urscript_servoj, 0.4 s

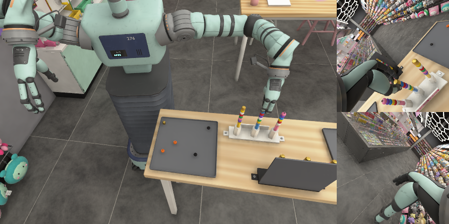R joints 138 56 -89 88 -112 99 -149, 526 -84 1251, 0 0 -100, 100 0 0, 81, tips 13 -10 103, 18 89 104, 3 90 105. L joints -21 77 44 107 114 -83 15, 383 523 988, -1 0 -100, -98 20 1, 11, tips 14 -27 105, 20 -51 106, 5 -50 106. Torso joints 215. Base. Camera 866 249 1592, -62 -9 -78, -3 100 -9
servoj([2.4094, 0.9805, -1.5523, 1.5356, -1.9559, 1.7279, -2.6020]) # right
rq_move(0) # right
set_thumb([0.013, -0.010, 0.103]) # right
set_index([0.018, 0.089, 0.104]) # right
set_middle([0.003, 0.090, 0.105]) # right
servoj([-0.3680, 1.3457, 0.7715, 1.8671, 1.9954, -1.4552, 0.2683]) # left
rq_move(220) # left
set_thumb([0.014, -0.027, 0.105]) # left
set_index([0.020, -0.051, 0.106]) # left
set_middle([0.005, -0.050, 0.106]) # left
set_torso([0.215])
set_base([0.000, 0.000, 0.0000])

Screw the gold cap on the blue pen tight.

servoj([2.4070, 0.9796, -1.5526, 1.5357, -1.9566, 1.7256, -2.6005]) # right
servoj([-0.5671, 1.5216, 0.7981, 2.0930, 1.5601, -1.5525, 1.5074]) # left
rq_move(194) # left
set_thumb([0.013, -0.024, 0.105]) # left
set_index([0.020, -0.056, 0.106]) # left
set_middle([0.005, -0.055, 0.106]) # left
set_base([0.000, 0.000, 0.0003])
